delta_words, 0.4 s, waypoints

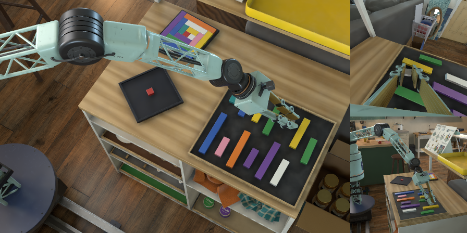R 299 1472 709, 70 69 -18, -25 0 -97, 23. Base. Camera 2293, -7 89 45, 100 8 0

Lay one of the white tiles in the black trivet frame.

R left 26 up 33 away 7 ccw 2 close 6 B500500500
